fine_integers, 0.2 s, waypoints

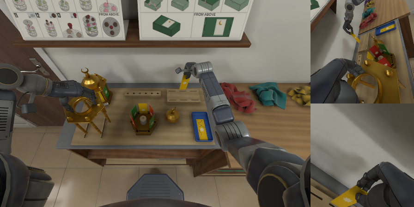R 704 -192 189, 14 1 -99, 99 2 14, 0, tips 15 39 124, 24 52 125, 6 53 124, -10 42 56, -22 42 51. L 404 300 337, 0 0 -100, -50 87 0, 72, tips 15 -3 124, 24 -91 125, 6 -91 125, -10 -43 56, -22 -42 51. Base. Head 0 57. Camera 105 2 819, 54 0 -84, 0 -100 0
70425,-19178,18854,21248,21738,1583,0,1526,3857,12361,2435,5153,12505,581,5282,12431,-961,4169,5638,-2179,4171,5099,40426,29950,33658,8049,-30341,18,7248,1480,-339,12433,2381,-9051,12546,571,-9123,12549,-992,-4306,5603,-2197,-4199,5098,0,0,0,3,10010

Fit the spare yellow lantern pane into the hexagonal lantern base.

69262,-18196,19976,21245,21735,1591,0,1641,4904,11991,2245,4524,12250,549,4809,12215,-1062,4257,5551,-2149,4175,5089,40374,29944,33841,8050,-30349,12,5789,1628,-4136,11841,2207,-7124,12496,595,-7236,12252,-1015,-4250,5585,-2162,-4200,5089,10,-4,-1,1,10002
